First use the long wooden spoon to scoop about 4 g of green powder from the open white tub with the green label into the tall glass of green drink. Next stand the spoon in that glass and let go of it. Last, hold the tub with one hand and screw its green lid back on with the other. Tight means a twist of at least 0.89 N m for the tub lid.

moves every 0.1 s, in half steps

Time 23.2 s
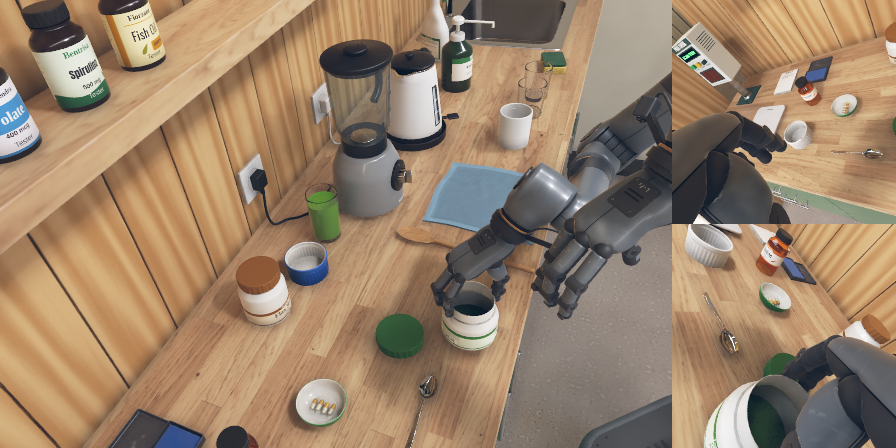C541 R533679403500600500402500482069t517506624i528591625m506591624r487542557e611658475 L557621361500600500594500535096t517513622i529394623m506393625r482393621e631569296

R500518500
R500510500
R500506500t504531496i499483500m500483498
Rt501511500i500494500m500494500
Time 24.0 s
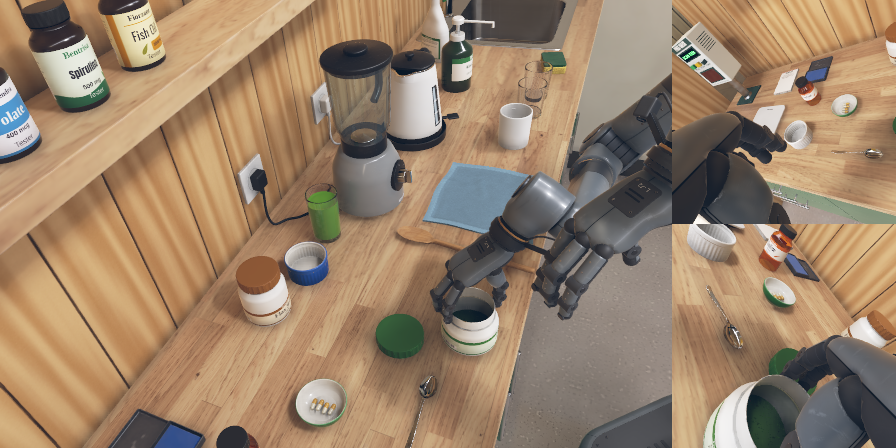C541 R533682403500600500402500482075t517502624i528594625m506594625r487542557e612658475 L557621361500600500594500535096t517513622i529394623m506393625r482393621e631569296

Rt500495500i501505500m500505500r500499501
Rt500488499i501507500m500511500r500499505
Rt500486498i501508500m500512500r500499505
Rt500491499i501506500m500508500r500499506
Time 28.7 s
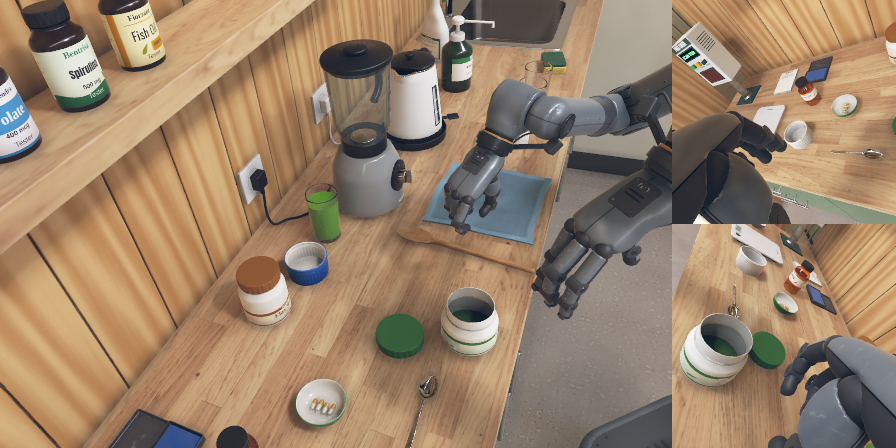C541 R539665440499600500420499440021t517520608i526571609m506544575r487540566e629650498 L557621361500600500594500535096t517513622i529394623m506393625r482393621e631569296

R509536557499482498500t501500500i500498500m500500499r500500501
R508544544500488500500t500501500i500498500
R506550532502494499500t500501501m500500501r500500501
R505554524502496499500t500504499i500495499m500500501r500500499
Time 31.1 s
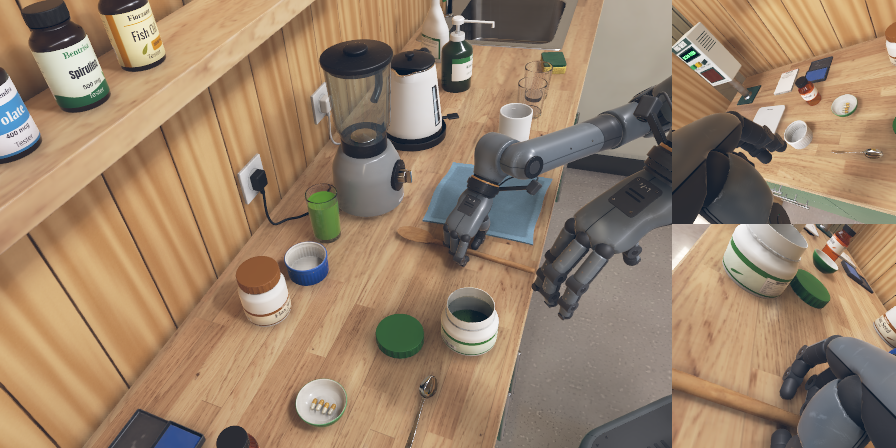C541 R541702454500600500427500432015t517524607i526568608m506544575r487540567e642653497 L557621361500600500594500535096t517513622i529394623m506393625r482393621e631569296

hold
hold
R501506502
R501502502500500500500t501502501i500498501
Rt500504501i499496501
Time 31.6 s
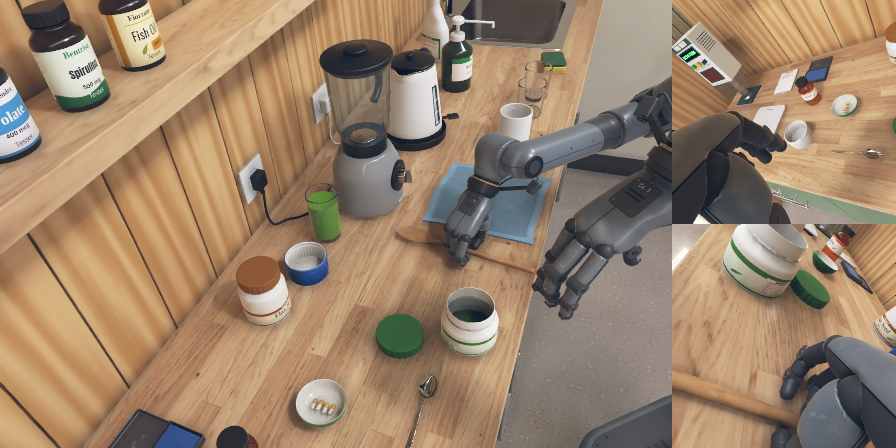C541 R541701454499600500427499432014t517525607i526567609m506544575r487540567e642653497 L557621361500600500594500535096t517513622i529394623m506393625r482393621e631569296

hold
Rt500504500i500495500
Ri500495500
Ri499495500
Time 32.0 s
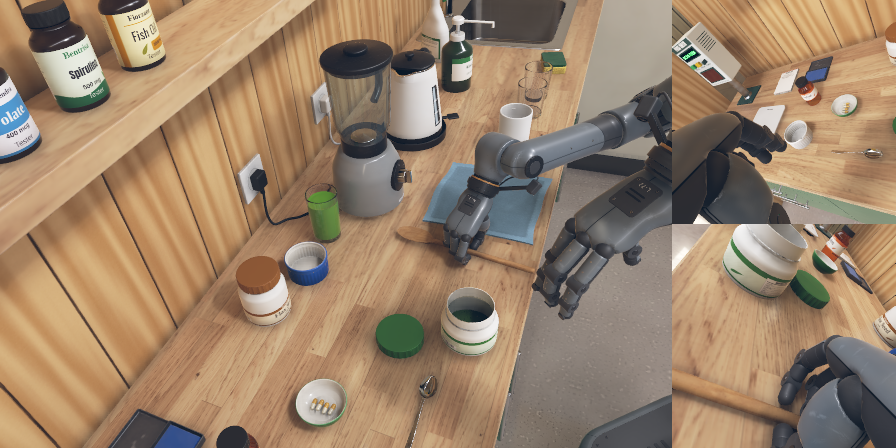C541 R541702454499600500427499432006t517529607i525561609m506544575r487540567e642653497 L557621361500600500594500535096t517513622i529394623m506393625r482393621e631569296

Rt500502500i500495500
Rt500502500i500495500
Rt500503500i500495500
Rt500503500i500495500
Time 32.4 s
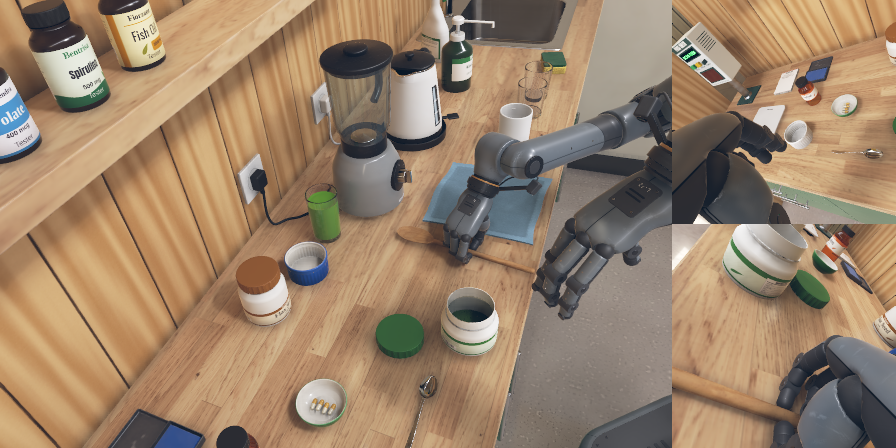C541 R541701454499600500427499432002t517531607i525556609m506544575r487540567e642653497 L557621361500600500594500535096t517513622i529394623m506393625r482393621e631569296

Rt500500499i500499500
Rt501503499i500497498m500500498r500500498
Rt501507497i500495496m500500497r500500497
Ri500494496
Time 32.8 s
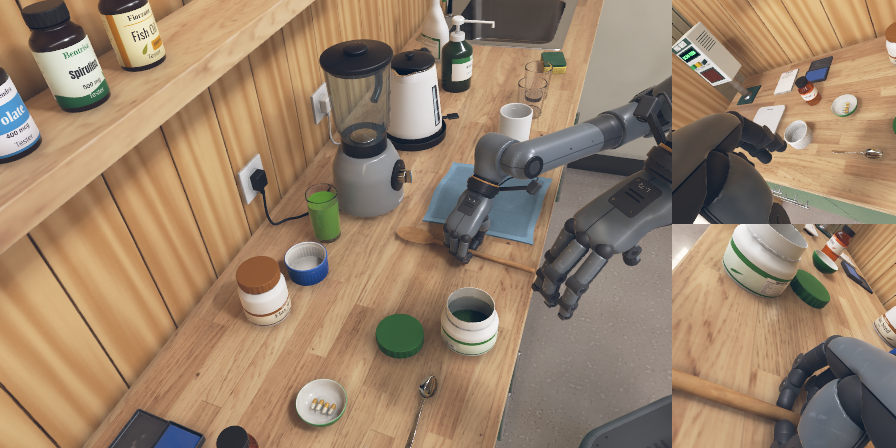C541 R541702454500600500427500432001t518532607i525555608m506544573r487540565e642653497 L557621361500600500594500535096t517513622i529394623m506393625r482393621e631569296

Rt501508497i500493496m500500497r500500497
R500498500m500500497r500500497
R500494500m500500497r500500497
R498488501m500500497r500500497
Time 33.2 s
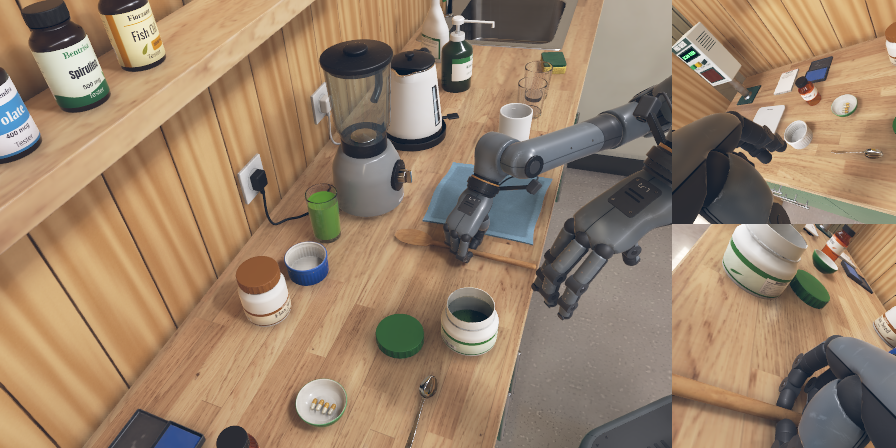C541 R541701454500600500427500432000t517533606i525555608m506544569r487540561e642653497 L557621361500600500594500535096t517513622i529394623m506393625r482393621e631569296

R500484500
R500476500m500500497r500501497
R499468503e498498501
R497458503t502507498m500500497r500501498
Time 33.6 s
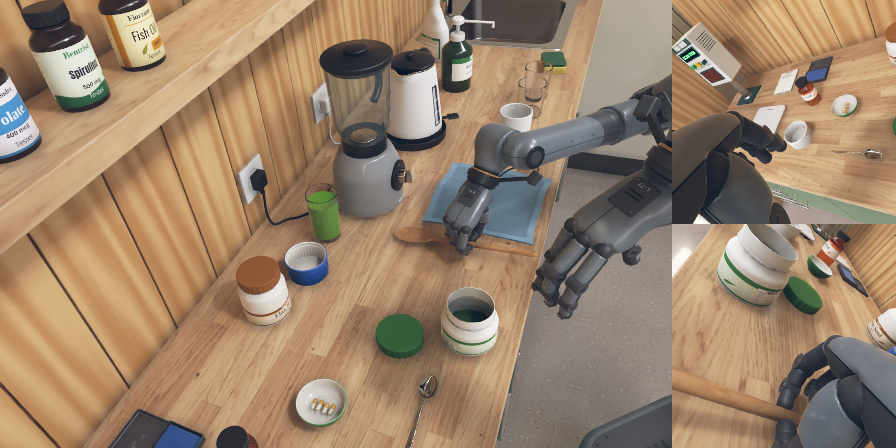C541 R541695455500600500427500432000t517533606i525555608m506544566r487541558e642652498 L557621361500600500594500535096t517513622i529394623m506393625r482393621e631569296

R496450501
R494446502
R493440505i499493497m500501498r500501499
R491432505
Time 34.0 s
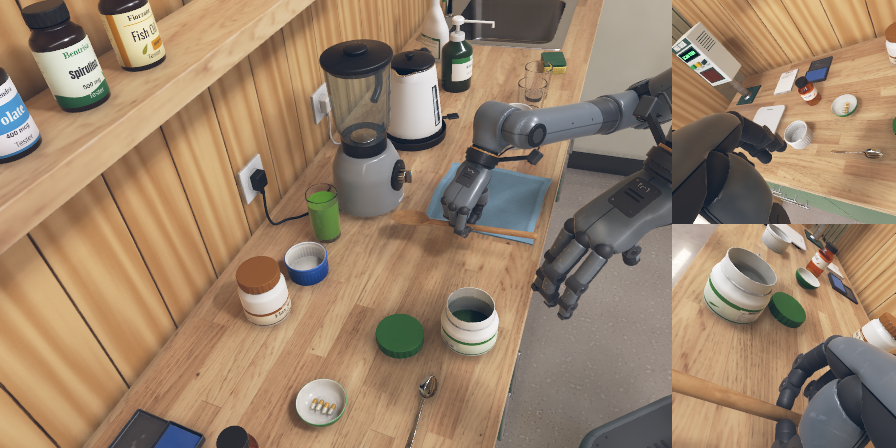C541 R539683456499600500427500432000t517533607i525555608m506544564r487542557e640650500 L557621361500600500594500535096t517513622i529394623m506393625r482393621e631568296

R491428505
R491426505
R491430505
R493446503
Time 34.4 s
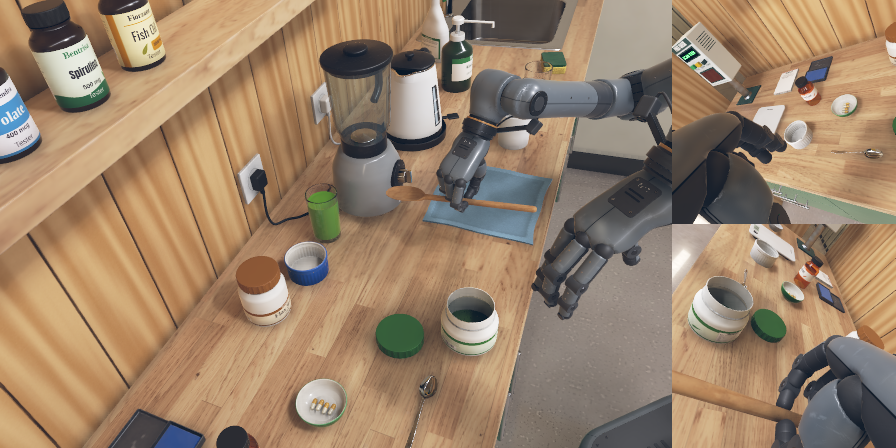C541 R538667457499600500427499432000t517533607i525554609m506545563r486542556e634646503 L557621361500600500594500535096t517513622i529394623m506393625r482393621e631568296

R494466502
R499484503500502500500
R500494500
hold
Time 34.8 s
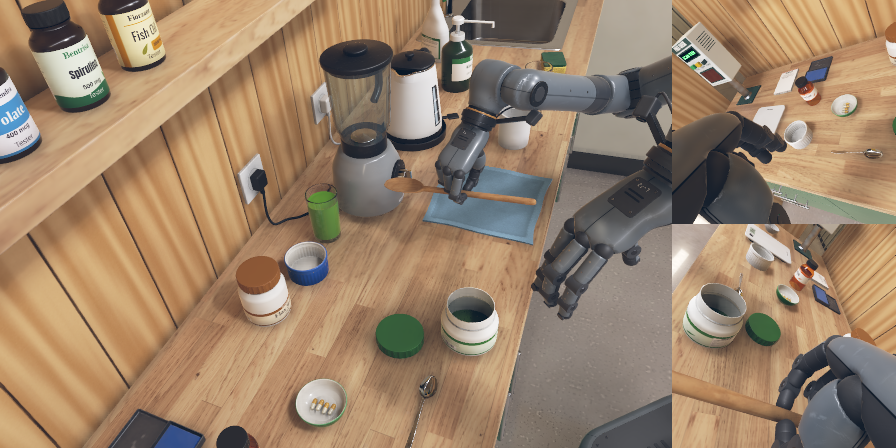C541 R537664457499600500426500432000t517533607i525554609m506545563r486542556e633645504 L557621361500600500594500535096t517513622i529394623m506393625r482393621e631568296

R500500500
hold
Lt500503499i500496498m500498499
Lt500511495i501486493m500491496r500495498
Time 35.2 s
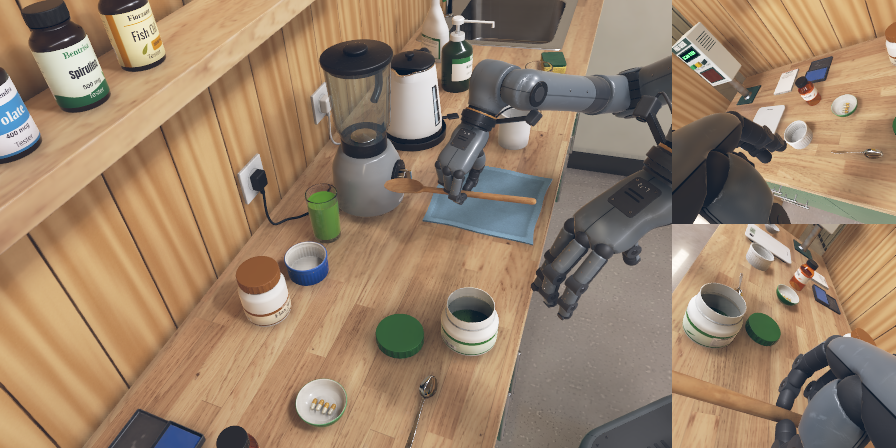C541 R537664457500600500426500432000t517533607i525554609m506545563r486542556e633645504 L557621361500600500594500535096t517514621i529393623m506392624r482393621e631568296

Lt500518490i502480487m500485491r499489494
Lt500520487i502481487m500484489r498481487
Li502487488m500485488
Lt500507494m500489491
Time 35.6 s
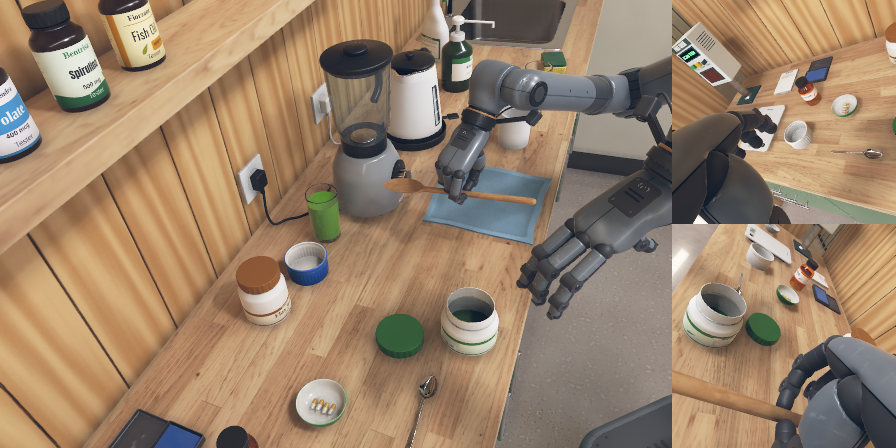C541 R537664457500600500426500432000t517533607i525554609m506545563r486542556e633645504 L557621361500600500594500535096t517535609i532372609m506373611r480375609e631568296

Lt500503496r499493494
hold
Lm500500499
R502498499t502509496i499491494m500500501
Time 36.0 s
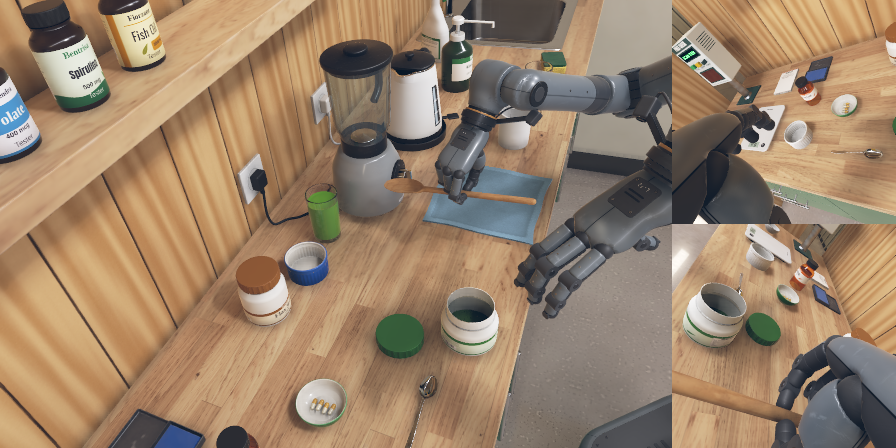C541 R537664457500600500426500432000t517533607i525554609m506545563r486542556e633645504 L557621361500600500594500535096t517536607i532370607m506369608r480369604e631568296

R505498496500498500500t503514494i499487491 L499508503505500502500
R511496489499494498500t504515493i499486490 L497518508511500506500t500497502i500504503m500503503r500504503
R521492481499490496500t504516493i499485491 L490532514517500511500t500494506i499509507m500508507r501510508
R528486472499488496500 L486548520525498516500t500488509i499512510m500512510r501513510
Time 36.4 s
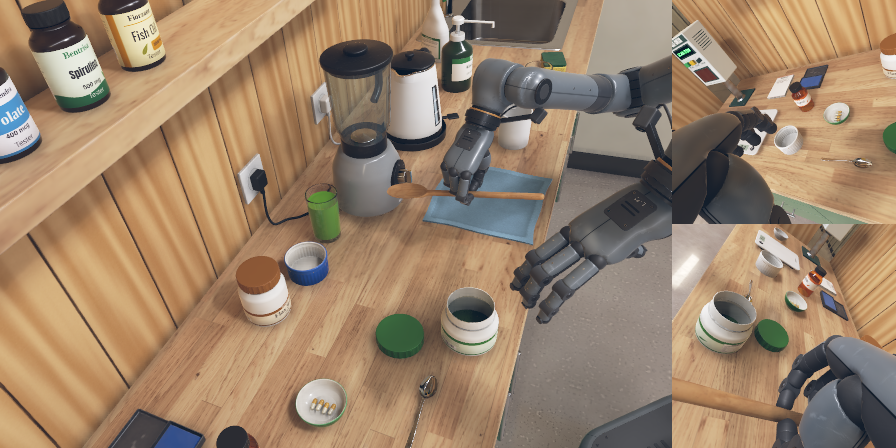C541 R540663454501600499430500428000t516534607i525554608m506545564r486542556e633645504 L555626364494599510594502535096t517532611i531376611m506374612r480375609e631571294

R536484465498484494500 L483566528536498521500t500488508i499511509m500512509r501512509
R542482458500480494500 L479580534542498527500t500492506i500501500m500500499r500504503
R545480455500476494500 L478588536547498529500t500493504i500503500m500501499r500503502
R547480454497476493500 L476592539549500528500t500503498i500504502m500504503r500503502
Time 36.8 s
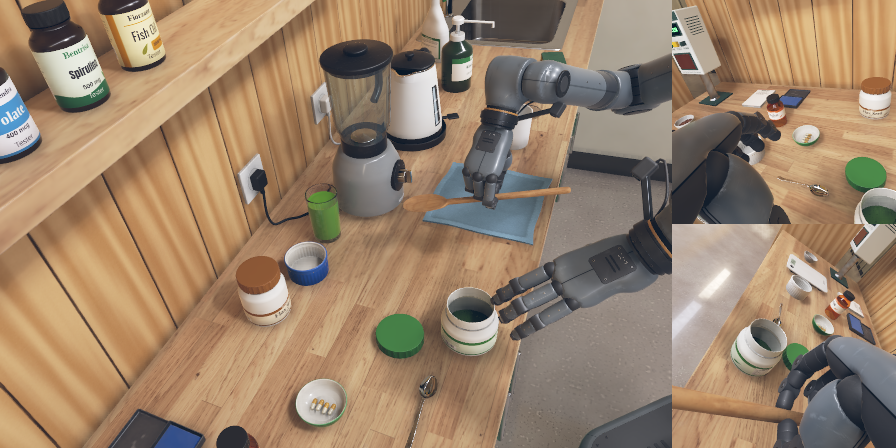C541 R550659445506600499442503418000t515534607i525554609m506545564r486542556e632644505 L550643373476588541592507538096t517520619i530383616m506380615r481383615e632585289

R545480455497478493500 L477594541549500528500t500501498i500502502m500503503
R541482456497478493500 L477592541547498529500t500500499i500501502m500503503
R529486470498484494500 L484564530534498521500t500499500
R517490483499490496500 L491538516520498514500t500488504i500507503m500505502
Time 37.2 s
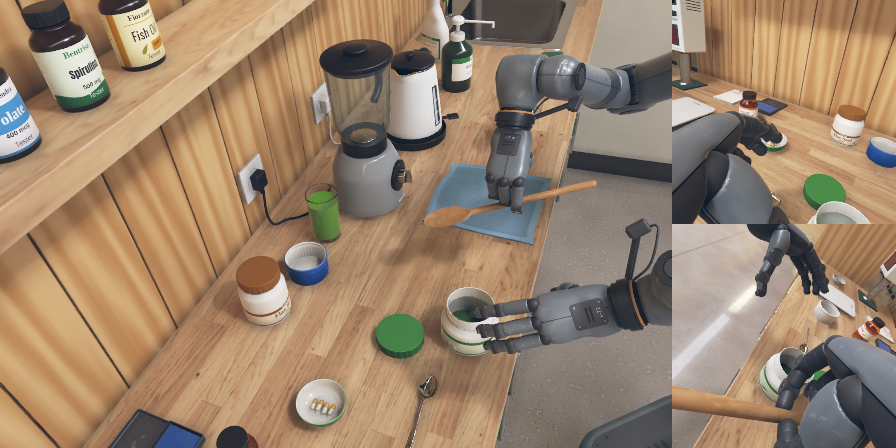C541 R557656437510600499453504412000t515534607i525554609m506545564r486542556e630643505 L545658380464569562591511541096t517521617i530384618m506384619r481386617e634607289

R511494489499492496500 L494526511514498510500t500498500i500503501m500501500e513556506
R510496488499494496500 L496524519514500508500t500490503i500507503m500503501e521578511
R510494488499494498500 L498524522513502506500t500505499i500498500m500500501e550632524
R510494488499494498500 L495524508511500506500t500498501i500501501m500501501e576662542
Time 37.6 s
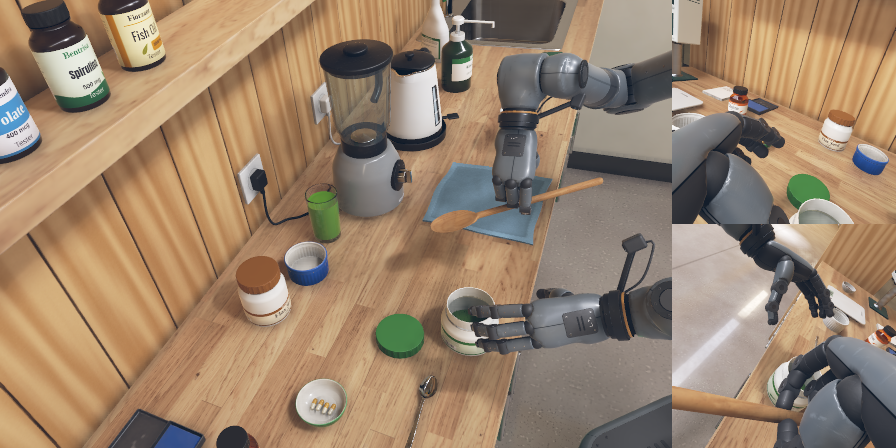C541 R560655434512599499459504409000t515534607i525554609m506545564r486542556e628643504 L544663385460559570590511541096t517515620i530389620m506386621r481386617e639626292

R510494488499494498500 L493526498512498508500t500489503i500507502m500505501e578642554
R516492481499490498500 L491532505515498511500t500504498i500499499m500499500e571620569
R526486468499484496500 L489546517522498513500e567606586
R532482460497480493500t506515493i499485489m500500499 L488550520525498514500e552578579
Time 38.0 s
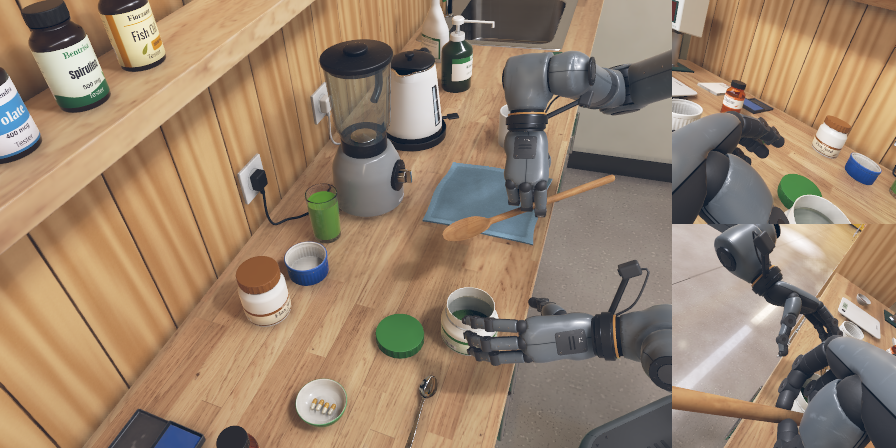C541 R564652429515599499468504405000t515534607i525554609m506545564r486542556e625642504 L542671387455546577589513544096t517517619i530389620m506386621r481386617e655653306

R532480456497476493500 L491538516520498512500e530546555
R532480454499476492500 L495520508511498506500i500499500e513522529
R532480454499478492500 L497508503e505510513
R530482454497478493500 Le502504506
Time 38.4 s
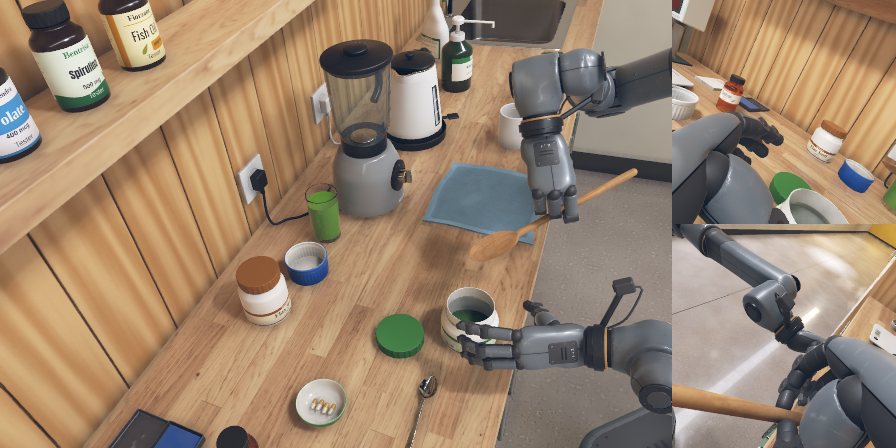C541 R571648419520598502485505401000t516534607i525554609m506545563r486542556e617641501 L540674389452539579588514546096t517519618i530387619m506386621r481386617e659659314

R528482455498478494500
R523484459498480494500
R519486465498482494500
R513490473498486494500
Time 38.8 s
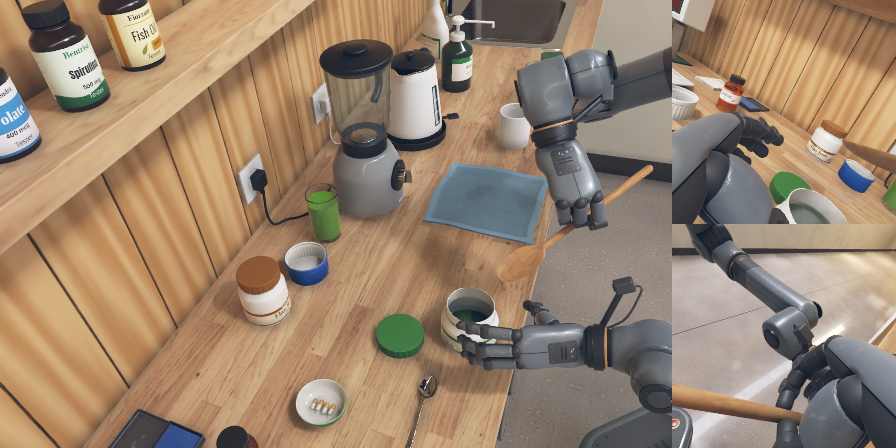C541 R576645411524597504500504400000t516534607i525554609m506545563r486542556e609641496 L540674389452539579588514546096t517520618i530387620m506386621r481386617e659659314

R508492482499492496500 L502500499
R505496490499496498500
hold
hold
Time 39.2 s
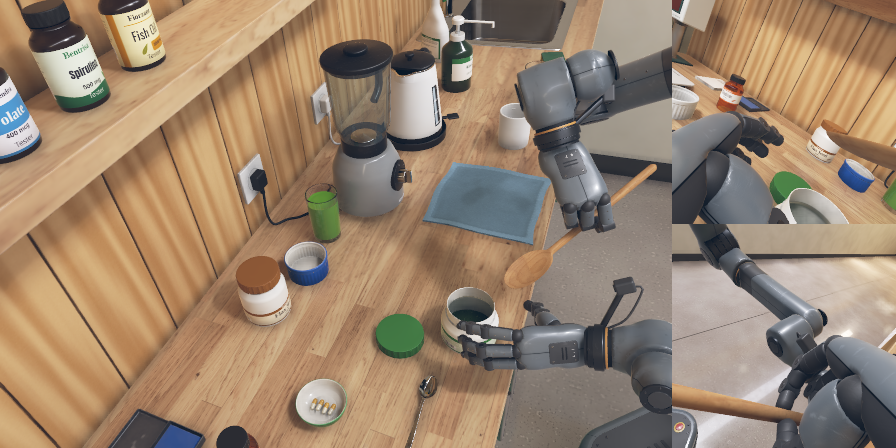C541 R577645409525597504503504400000t516534607i525554609m506545563r486542556e606641494 L540674389452539579588514546096t517520618i530387620m506386621r481386617e659659314

hold
L497508503
L495518508
L493530515e500512528
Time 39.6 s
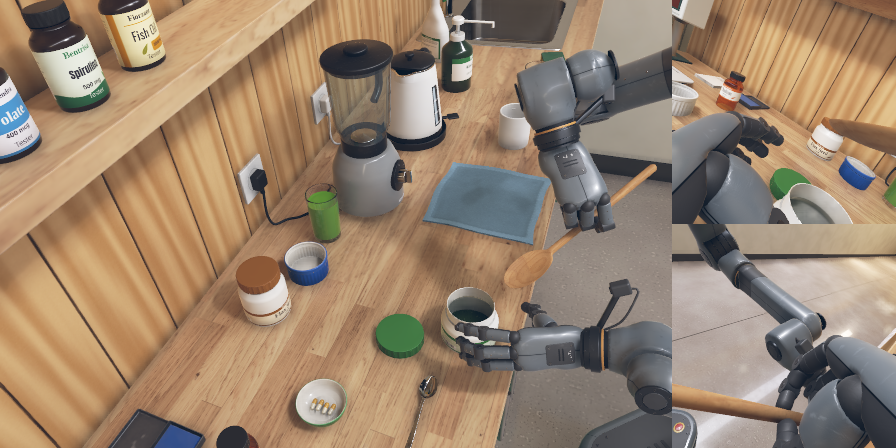C541 R577645409525597504503503400000t516534607i525554609m506545563r486542556e606641495 L540677390452539579588514546096t517520618i530387620m506386621r481386617e658659315

L491542521e500516539
L490550523e495516543
Rt507515493 L488548526e490512542
L488540524e489508538
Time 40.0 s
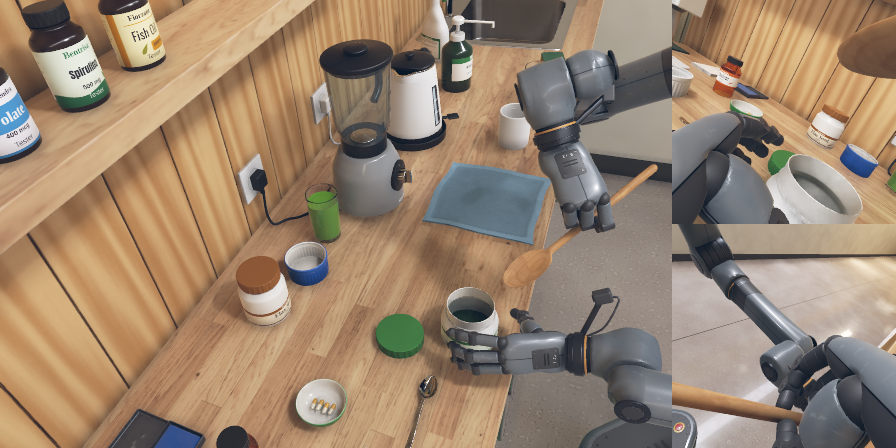C541 R577644409525597504503503400000t516534607i525554609m506545563r486542556e606641495 L537687396452539579588514546096t517520618i530387620m506386621r481386617e657662323

L488530524e488506535
L488518524e486504531
L488510524e487502527
L489506521e488500524
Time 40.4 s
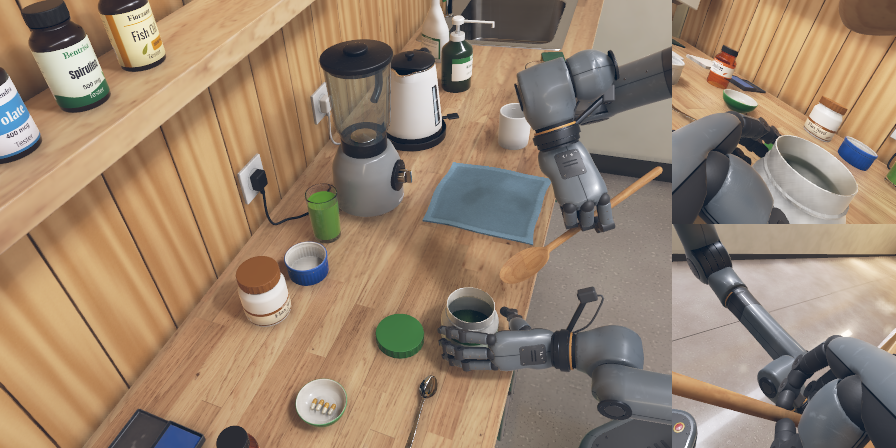C541 R577645409525597504503503400000t517534607i525554609m506545563r486542556e606641495 L534691401452539579588514546096t517520618i530387620m506386621r481386617e654663330

L491506521e490500523
L492504514e492500518
L495502508e494500513
Le498500505
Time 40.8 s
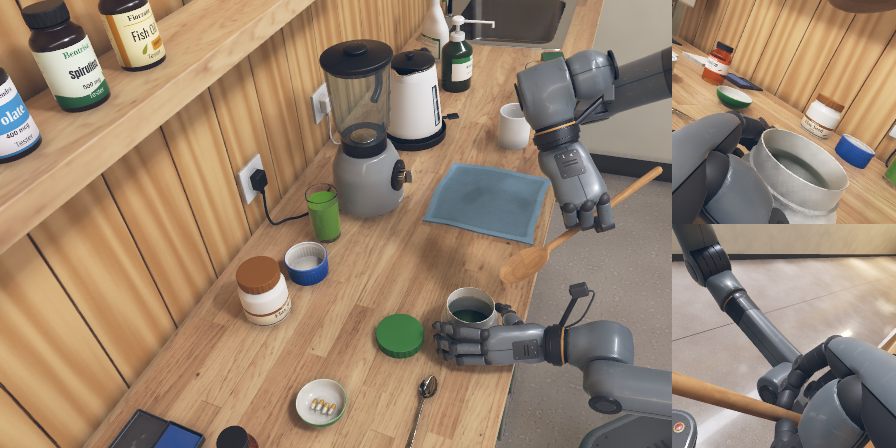C541 R577645409525597504503503400000t517534607i525554609m506545563r486542556e606640495 L533691404452539579588514546096t517520618i530387620m506386621r481386617e653663334

hold
hold
Lt500499501i500503502m500504502r500503502
Lt500497502i499505503m500506503r501505503
L500500500500502500500i499506503r501506503
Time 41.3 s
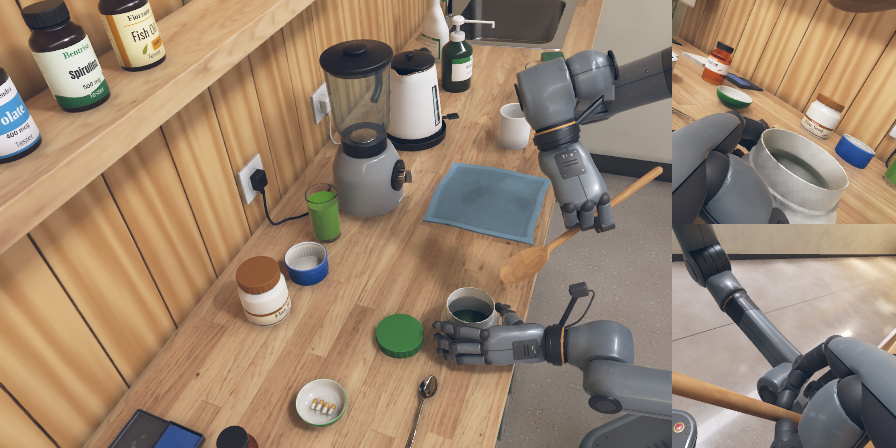C541 R577645409525597504503503400000t517534607i525554609m506545563r486542556e606641495 L533691403452539579588514546096t517519618i530388620m506388622r481388618e653663334

Lt500496503i499507503m500505502r501506502
L500500500t500496502m500505501r501505501
Lt500495502r500504501
Lt500498500i500498499m500505500r501506500
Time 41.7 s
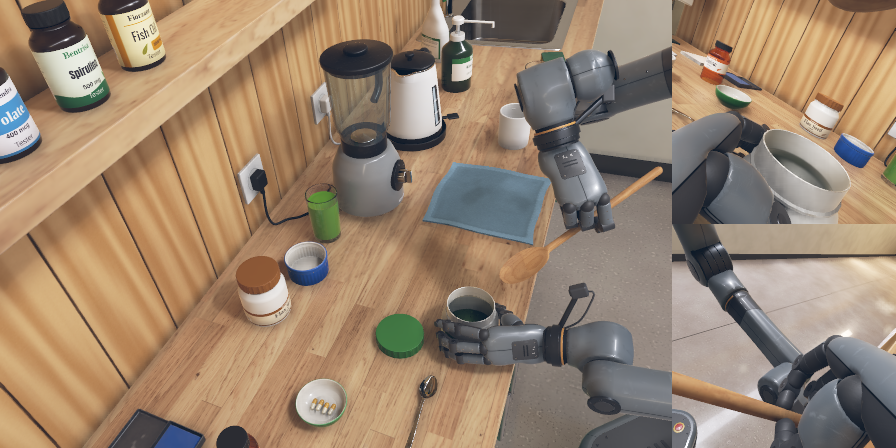C541 R577645409525597504503503400000t517534607i525554609m506545563r486542556e606641495 L533692404453539579588514546096t517515621i529395624m506395624r482395621e652662333

Lt500513494m500506500
Lr500505500
Li500498499m500506500r500505500
Lm500506500r500505500
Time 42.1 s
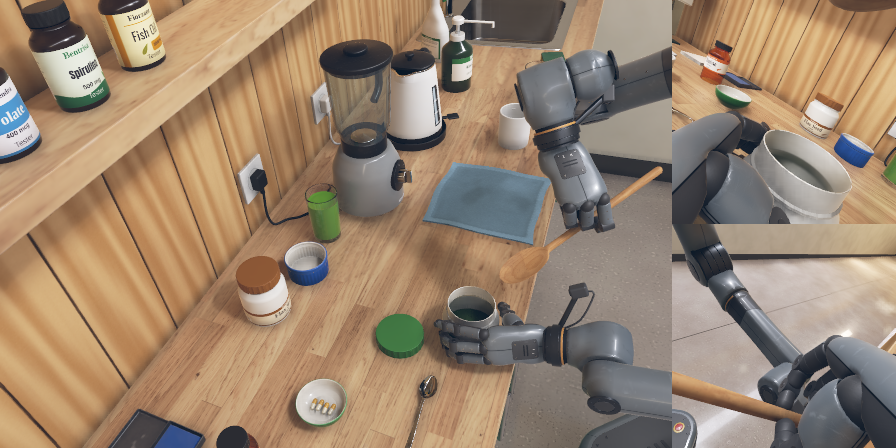C541 R577645409525597504503503400000t517534607i525554609m506545563r486542556e606641495 L533692404453539579588514545096t517527615i529393623m506401624r483402621e652662333

Lt500502499m500506501r500505500
Lt500502499m500506500r500505500
Lm500505500r500505500
Lt500501499m500499500r500497500
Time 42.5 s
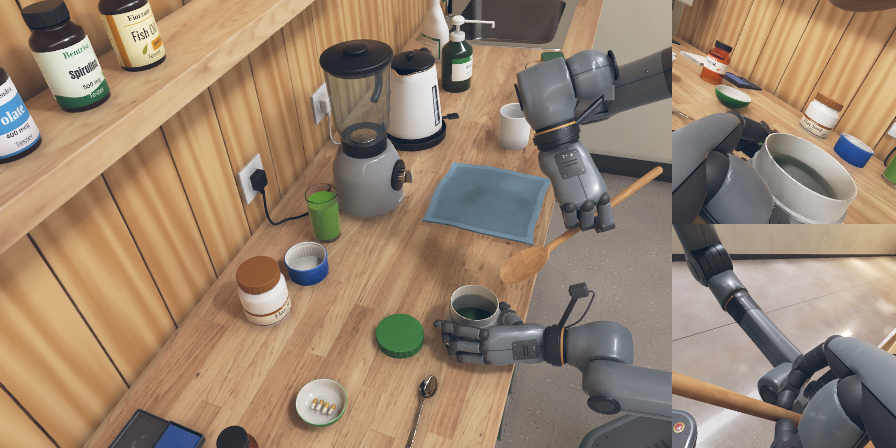C541 R577645409525597504503503400000t517534607i525554609m506545563r486542556e606641495 L533692404453539579588514545096t517527615i529392622m506407625r483408621e652662333

Lt499489505i500508502m500503500
Lt499474510i499516504m500508500
Lt500463511i499522504m500513499
Lt500470508i499517503m500516498
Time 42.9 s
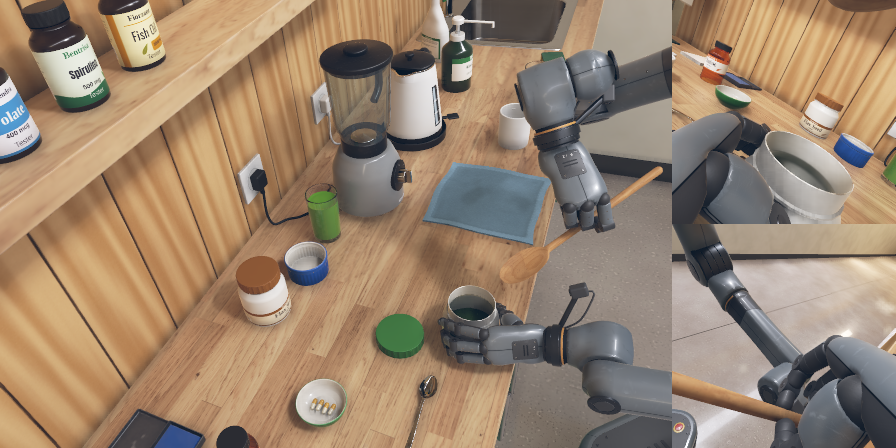C541 R577645409525597504503503400000t517534607i525554609m506545563r486542556e606641495 L533692404453539579588514545096t516516621i528403625m506404625r483404621e652662333

L500494500t501464504i498523502m500530496r500504500e508506510
L499488498t501466502r501510500e508506510
L496480495e503502501
L491474488i499520500m500527495r500505500
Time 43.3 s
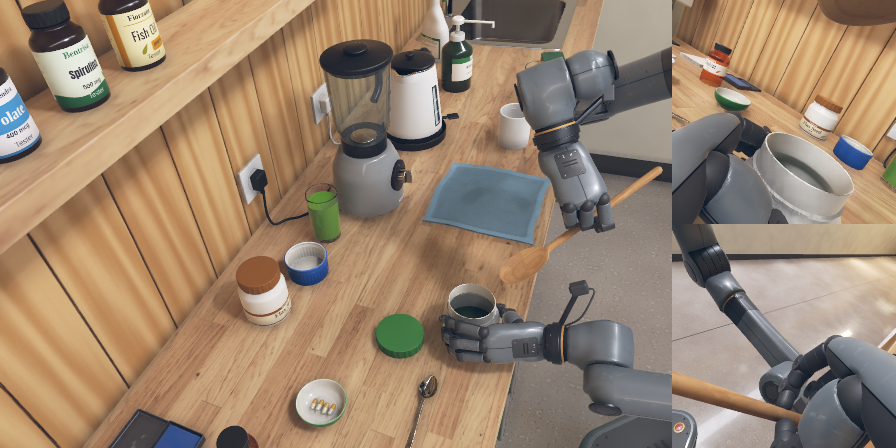C541 R577645409525597504503503400000t517534607i525554609m506545563r486542556e606641495 L532689403453539579588514546086t517510622i528407626m506407625r483408621e653663334

L481472477500502500500t501458503i498524499m500527496r500506500
L473474469500504500500
L466476462
L465480458500504500500
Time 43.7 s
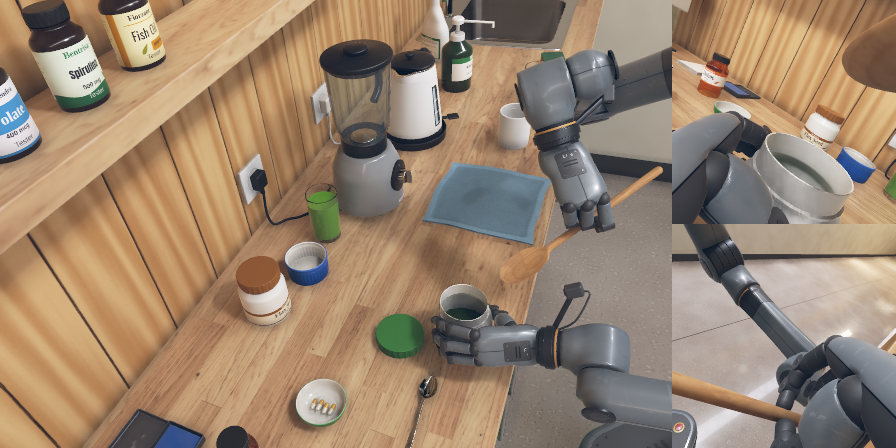C541 R577645409525597504503503400000t517534607i525554609m506545563r486542556e606641495 L527684397454539580589514544087t517511622i528408626m506407626r483409621e646658326

L466480462499504503500
L469480463498504505500
L478484470496502512500
L485488478492502518500
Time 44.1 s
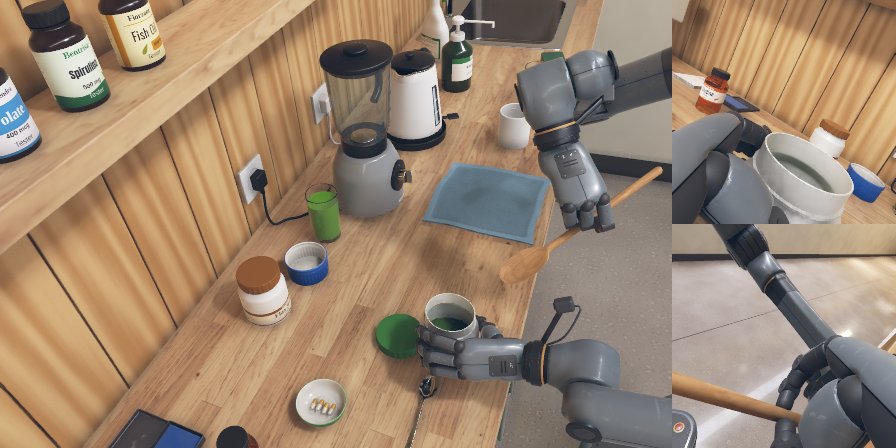C541 R577645409525597504503503400000t517534607i525554609m506545563r486542556e606641495 L520680389455538581589519541086t517511622i528408626m506407626r483409621e637648317

L496494489490502523500
L502494495488500530500
L505498496487500533500
L503496497487500533500e500504511
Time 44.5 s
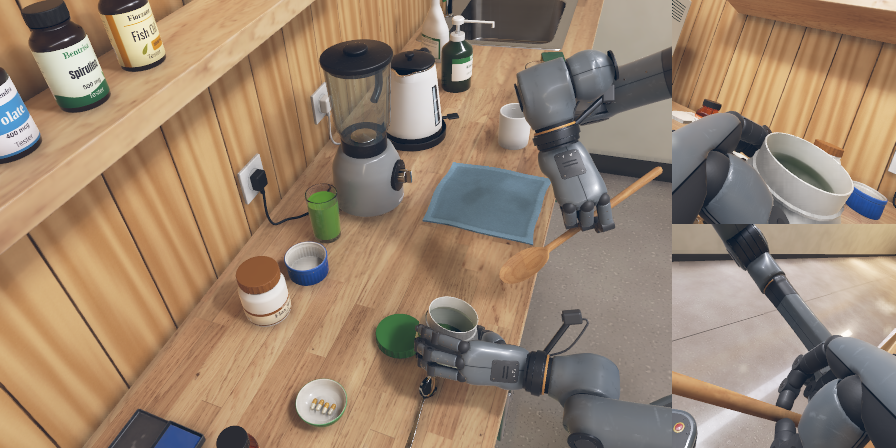C541 R577645409525597504503503400000t517534607i525554609m506545563r486542556e606641495 L520679387448535578583541538087t517511622i528408626m506407626r483409621e637648318

L503498497487500533500
L503498497487500533500
L505498496488500530500e489496511
L505498496489500528500
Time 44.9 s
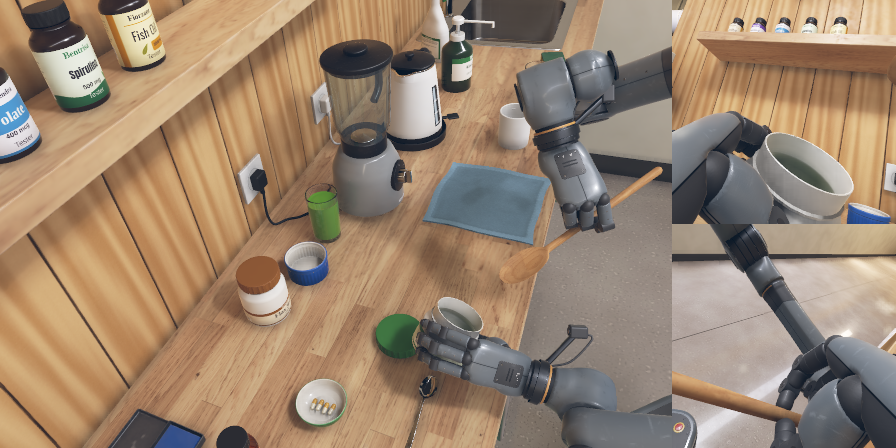C541 R577645409525597504503503400000t517534607i525554609m506545563r486542556e606641495 L520678386440528574570563533087t517511622i528408626m506407626r483409621e636648320

L501496497491500521500
L502498499494500513500
hold
hold
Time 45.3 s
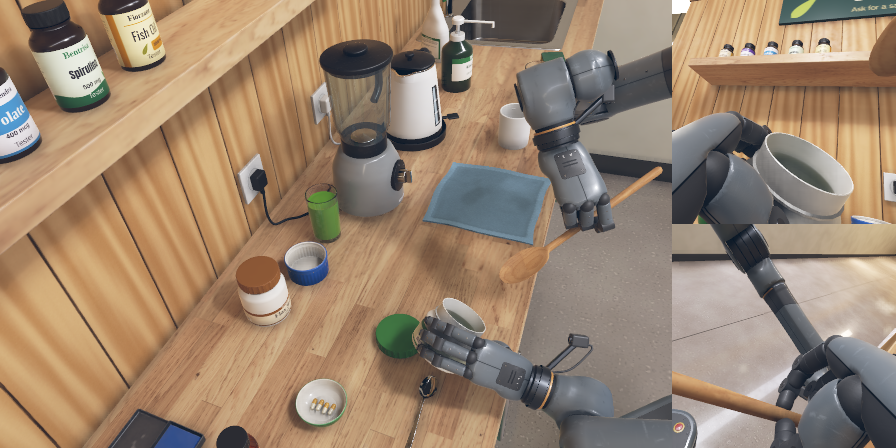C541 R577645409525597504503503400000t517534607i525554609m506545563r486542556e606641495 L520678386436525573563572530087t517511622i528408626m506407626r483409621e634648322

hold
hold
hold
hold
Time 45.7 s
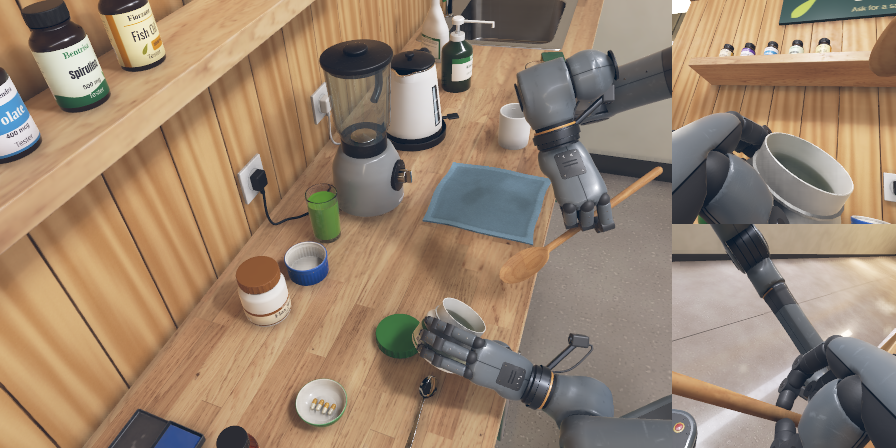C541 R577645409525597504503503400000t517534607i525554609m506545563r486542556e606641495 L520678386437525573563572530087t517511622i528408626m506407626r483409621e635648322

hold
hold
R490500497500500496500
R477502491501502491500
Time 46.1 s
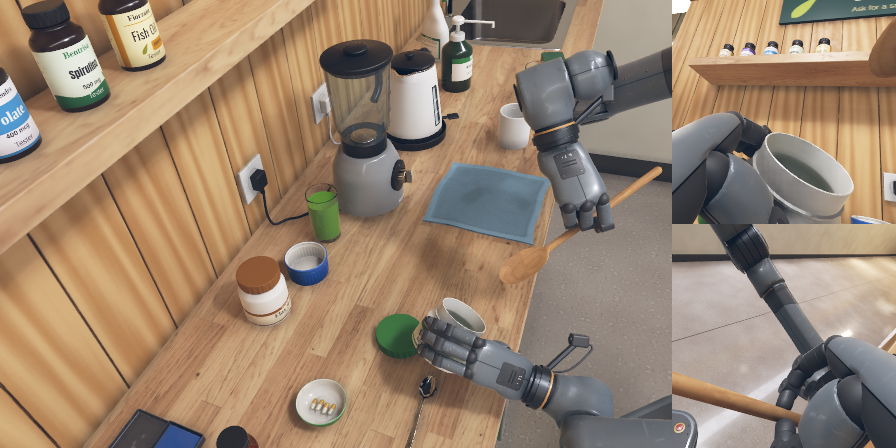C541 R576645409526596504503504400000t517534607i525554609m506545563r486542556e605640494 L521678386437525573563572530087t517511622i528408626m506407626r483409621e634648322

R460506485501504485500
R448510481503504480500
R447514480504502481500
R452518480503502486500
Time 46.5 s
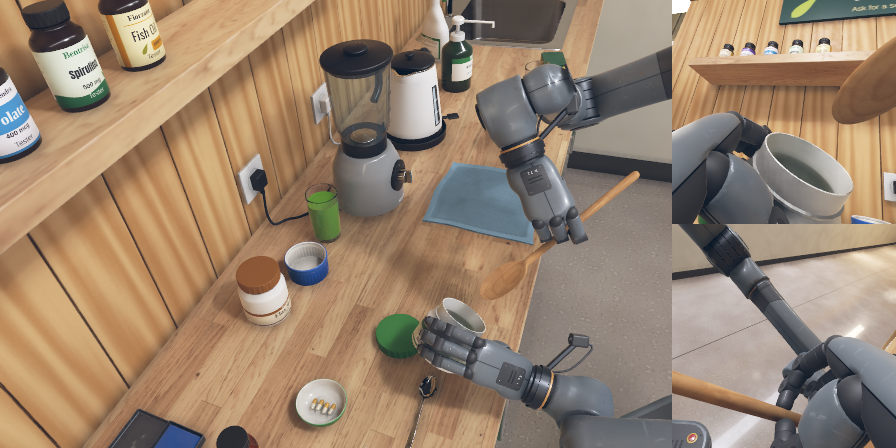C541 R567647405539592505501505400000t517534607i525554609m506545563r486542556e598639488 L520678386437525573563572530087t517511622i528408626m506407626r483409621e635648322

R461520481503502490500
R467524481503502492500
R468524482504500494500 L500498500
R467524481504500494500
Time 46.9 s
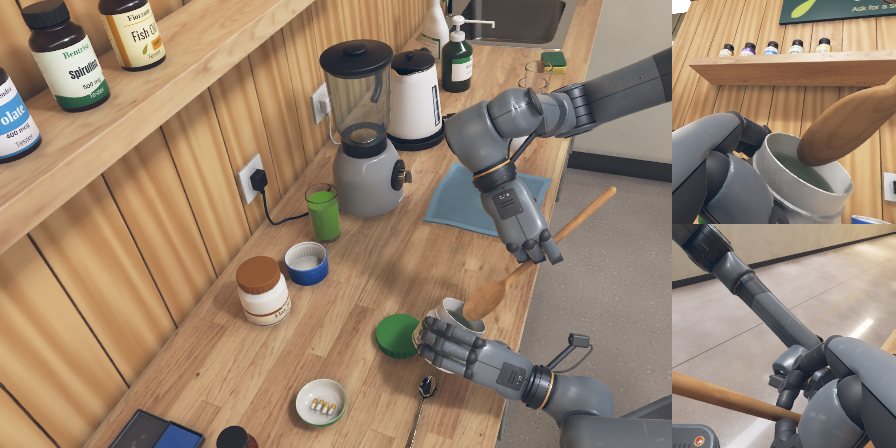C541 R559652401546588507501508400000t517534607i525554609m506545563r486542556e592639481 L520678386437525573563572530087t517511622i528408626m506407626r483409621e634648322

R467524481502500495500
R472524483501500497500
R478524483
R483522483500500500500
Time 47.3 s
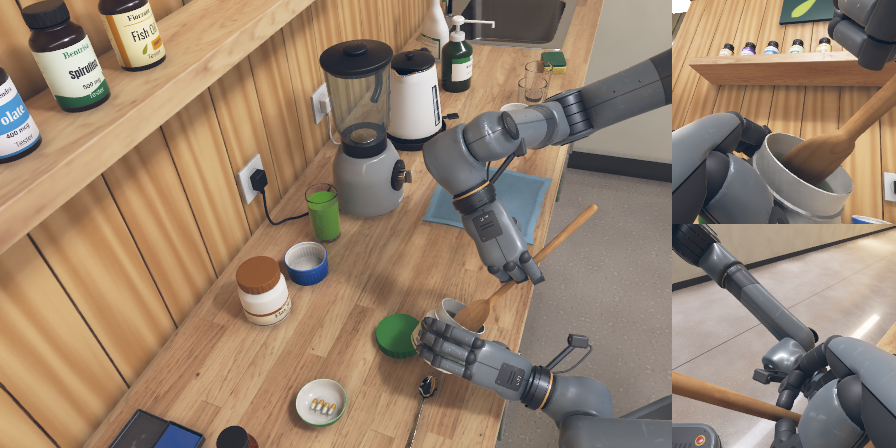C541 R552657397549587508501509400000t517534607i525554609m506545563r486542556e588638475 L520678386437525573563572530087t517511622i528408626m506407626r483409621e634648322

R484520487
R486518490
R488516492t505515493i499484488
R492514495499502503500
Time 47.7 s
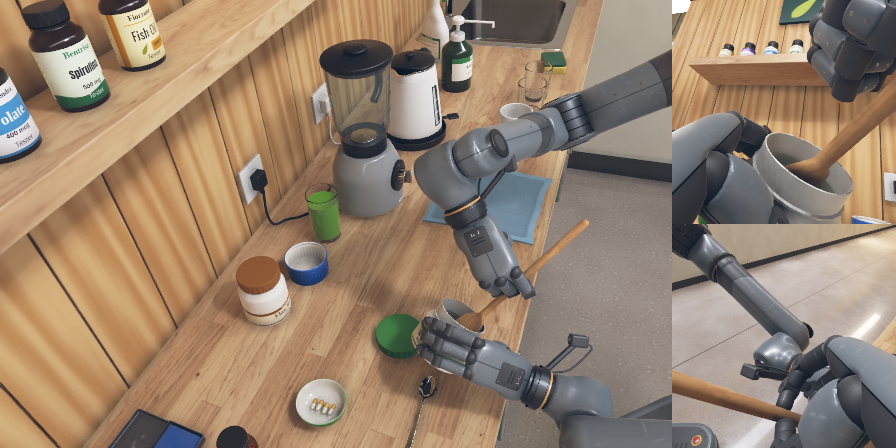C541 R549661394549587509502509400000t517534607i525554609m506545563r486542556e587639472 L520678386437525573563572530087t517511622i528408626m506407626r483409621e634648322

R497510497497502508500
R500510500496500512500
R501510502495500515500
R500512500493500515500
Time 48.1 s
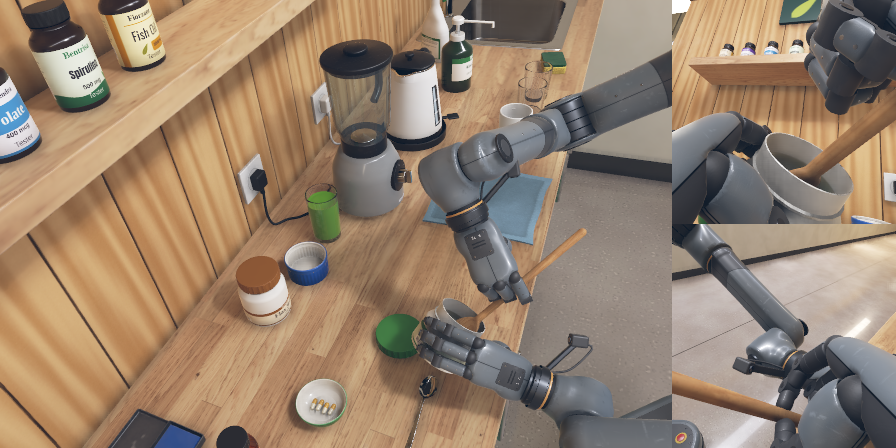C541 R548664394543590506500506400000t517534607i525554609m506545563r486542556e589640473 L520678386437525573563572530087t517511622i528408626m506407626r483409621e634648322

R500510500492500518500
R500510500492500518500
R499510498493500515500
R499508498494500513500
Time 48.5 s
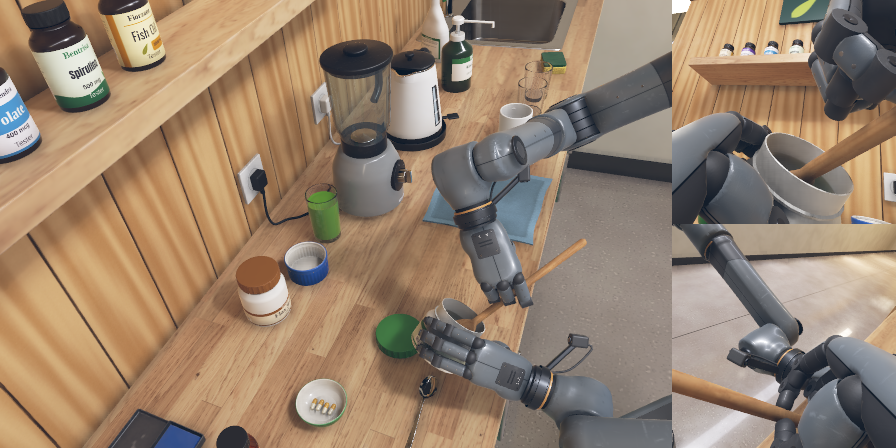C541 R548666394532595501500501400000t517534607i525554609m506545563r486542556e592642477 L520678386437525573563572530087t517511622i528408626m506407626r483409621e634648322

R498506501494500513500
R501504502494498513500
R507498506495500510500
R511494511498500505500
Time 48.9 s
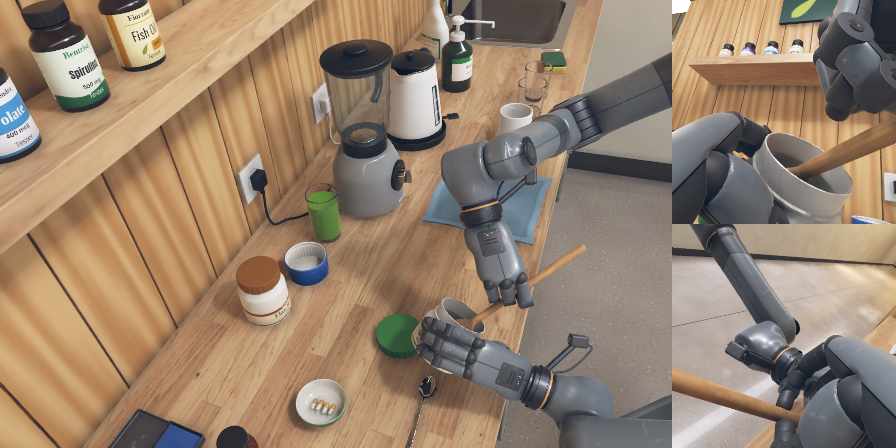C541 R547667394522597497500497400000t517534607i525554609m506545563r486542556e595643479 L520678386437525573563572530087t517511622i528408626m506407626r483409621e634648322

R514490514498500505500
R519488516
R524486517499500503500e520506518
R528486517499500503500
